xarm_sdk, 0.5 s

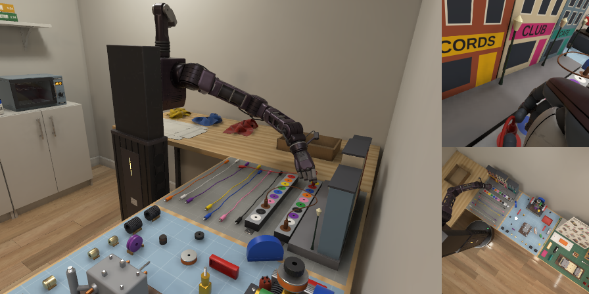R 103 -722 49, 20 -35 -92, -86 -51 1, 7, tips 15 25 91, 15 54 91, 6 36 60, -8 34 52, -18 33 48. Base. Camera -793 -968 490, 75 56 -35, 61 -79 3
arm.set_servo_cartesian([103.5, -722.2, 49.1, 179.6, -23.6, -59.1])
arm.set_gripper_position(78)
arm.move_thumb(15.4, 24.8, 90.9)
arm.move_index(14.8, 53.6, 91.3)
arm.move_middle(5.7, 35.9, 59.8)
arm.move_ring(-8.3, 33.8, 51.5)
arm.move_little(-18.2, 33.3, 47.6)
base.move(0.0, 0.0, 0.0)

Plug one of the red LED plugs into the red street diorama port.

arm.set_servo_cartesian([101.5, -721.0, 55.5, 179.9, -10.3, -60.3])
arm.set_gripper_position(76)
arm.move_thumb(15.7, 24.6, 90.9)
arm.move_index(14.7, 53.1, 91.3)
arm.move_middle(5.0, 36.3, 62.6)
arm.move_ring(-8.2, 33.6, 54.9)
arm.move_little(-18.1, 33.3, 49.2)
base.move(-0.2, 0.1, 0.0)
